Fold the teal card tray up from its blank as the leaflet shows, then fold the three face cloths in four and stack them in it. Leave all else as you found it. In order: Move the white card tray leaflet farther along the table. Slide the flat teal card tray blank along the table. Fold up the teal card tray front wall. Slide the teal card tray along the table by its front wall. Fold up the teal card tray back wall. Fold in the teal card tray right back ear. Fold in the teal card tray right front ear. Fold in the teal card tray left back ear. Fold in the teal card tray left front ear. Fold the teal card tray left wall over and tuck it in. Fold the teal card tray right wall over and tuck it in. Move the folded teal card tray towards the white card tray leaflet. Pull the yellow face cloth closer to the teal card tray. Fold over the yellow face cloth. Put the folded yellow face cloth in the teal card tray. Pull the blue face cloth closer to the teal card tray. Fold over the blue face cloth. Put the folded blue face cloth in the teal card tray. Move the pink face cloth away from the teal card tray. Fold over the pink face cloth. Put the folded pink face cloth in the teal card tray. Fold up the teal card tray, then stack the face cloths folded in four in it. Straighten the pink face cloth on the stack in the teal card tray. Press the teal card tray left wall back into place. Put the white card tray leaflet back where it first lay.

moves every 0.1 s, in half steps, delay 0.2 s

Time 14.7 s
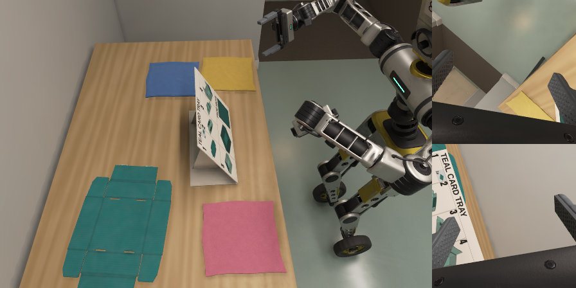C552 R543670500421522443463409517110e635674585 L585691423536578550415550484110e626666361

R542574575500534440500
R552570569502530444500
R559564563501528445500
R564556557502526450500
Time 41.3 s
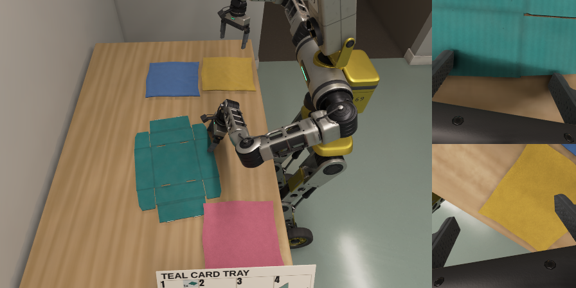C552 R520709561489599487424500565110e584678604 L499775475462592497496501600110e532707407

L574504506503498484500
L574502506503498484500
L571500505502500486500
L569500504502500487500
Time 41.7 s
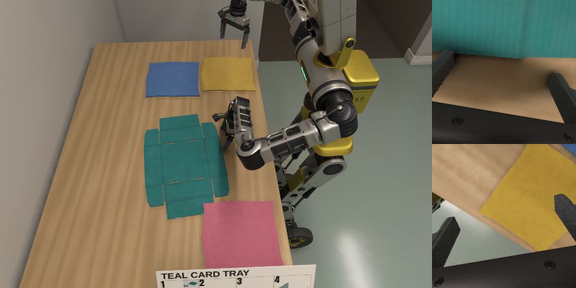C552 R520709561489599487424500565110e584678604 L515775477472596498495500600110e534710407

L569504504500500487500
L569508504500500487500
L562508505501500489500
L554510503501500489500
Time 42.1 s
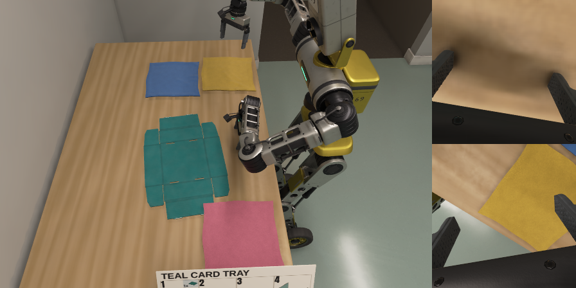C552 R520709561489599487424500565110e584678604 L530776478481598499495500600110e536714407

L543506503
L532504502500500491500
L522502501
hold
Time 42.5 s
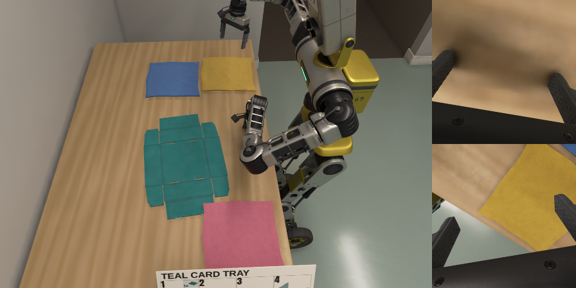C552 R520709560489599487424500565110e584678604 L538776478486599499494500600109e537716407

hold
L498498499500500500471
L495486497500502500500
L486474493
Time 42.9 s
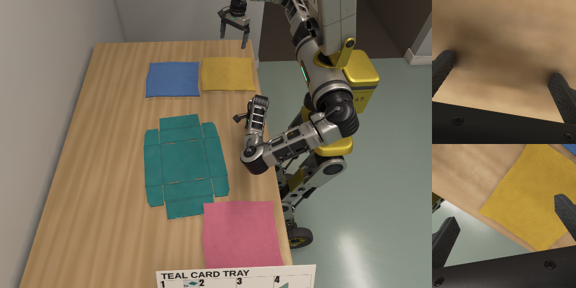C552 R520709561489599487424500565110e584678604 L539776478487599500494500600099e537717407

L477466487500504500500
L468464483499510502500
L461474479501520503500
L460486477503528504500
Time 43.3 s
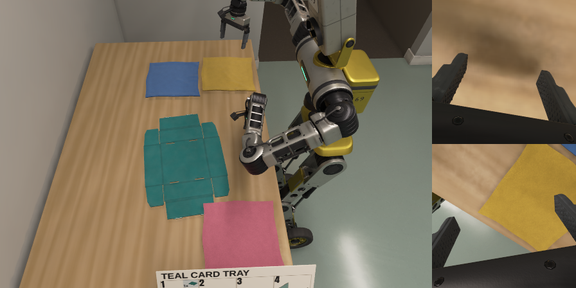C552 R520709561489599487424500565110e584678604 L534769476486599500499500600081e535712404

L459490474505530504500
L459490474505530504500
L461492475502530505500
L459492474502530505500
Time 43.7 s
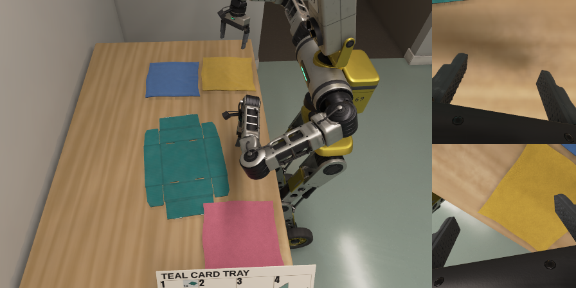C552 R520709560489599487424500565110e584678604 L525766470484598506521497598081e536707395

L459494474505530504500
L459494474505530504500e508476464
L460494472502530505500e507474466
L458494471502530505500
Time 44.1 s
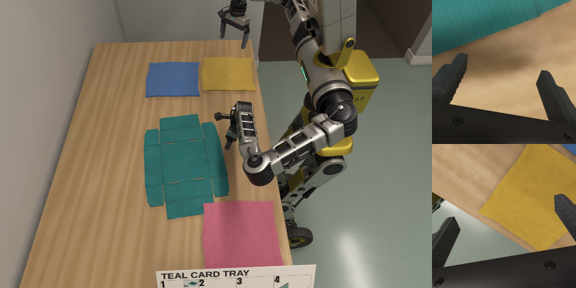C552 R520709560489599487424500565110e584678604 L517765464482598513543496590081e537702387

L458496471503532504500
L456496471505532504500
L456496472504530506500
L456496472502530505500
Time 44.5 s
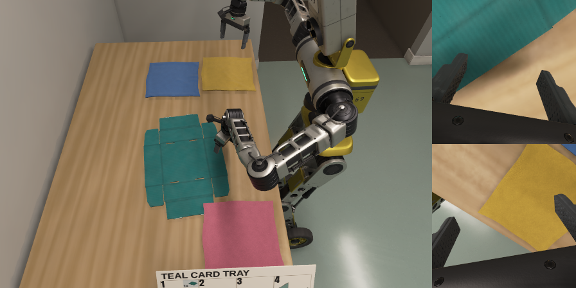C552 R520709561489599487424500565110e584678604 L507764458482597519564496577081e540698380

L456498472503530504500
L454498472505530504500
L451498472504532506500
L450498474502532505500
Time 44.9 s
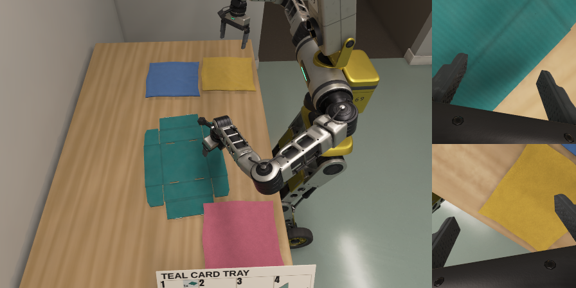C552 R520709561489599487424500565110e584678604 L497763451484595526580497560081e542696376

L448500473502530505500
L446504474502530505500
L441518475503530504500e488506521
L439532475502530501500
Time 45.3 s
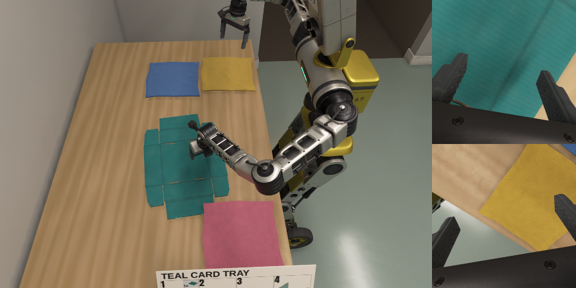C552 R520709561489599487424500565110e584678604 L486763445487594531592499540081e541696377

L444540478500526500500
L455540483499520502500
L468532489499512502500
L479520492499508502500
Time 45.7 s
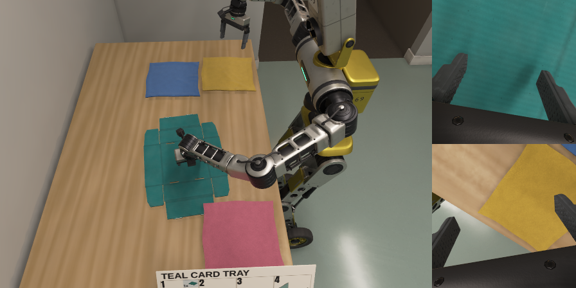C552 R520709561489599487424500565110e584678604 L474771440493594534598499521081e537701386

L489510495
hold
L498500499500500500500
hold
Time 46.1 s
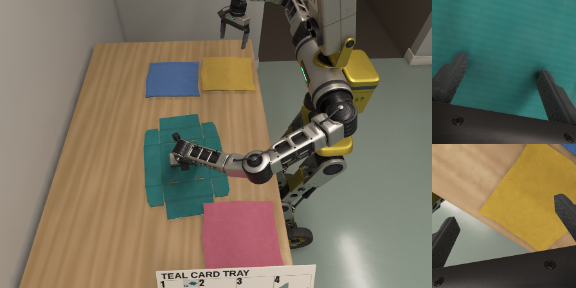C552 R520709560489599487424500565110e584678604 L471774439494594534598500518081e536702390

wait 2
L500502500
hold
L502504501
L502506501
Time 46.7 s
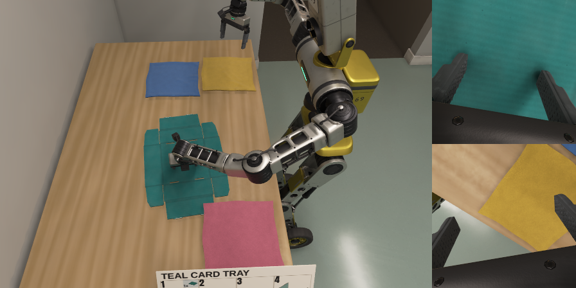C552 R520709561489599487424500565110e584678604 L471774439494594534598500518081e536702390

L503506499
L501504498
L501506498
L503508499500498500500
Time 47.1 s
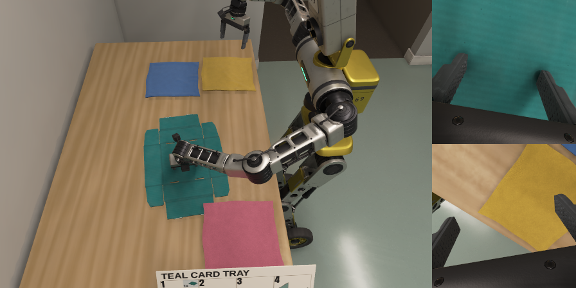C552 R520709561489599487424500565110e584678604 L471775439494594534598500517080e536703390

hold
L503510499
L500500500
hold
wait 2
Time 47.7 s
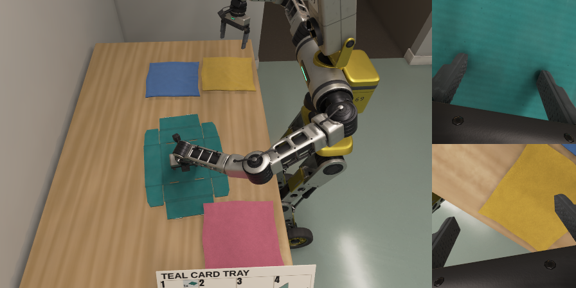C552 R520709560489599487424500565110e584678604 L471775439494594534598500518081e536703390

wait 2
L500504500
L500508500
L500512500
hold
L500514500
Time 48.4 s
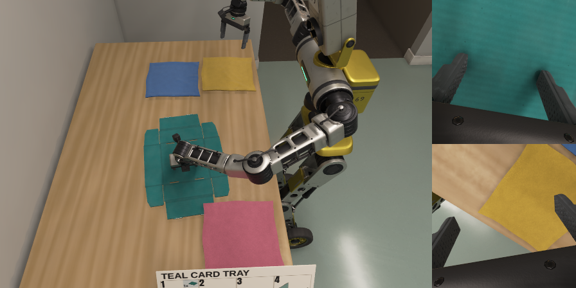C552 R521709561489599487424500565110e584678604 L471775439494594534598500518080e536703390

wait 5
L500512504
L500512509
L500512518500502500500
L501514525
L503514530500502500500
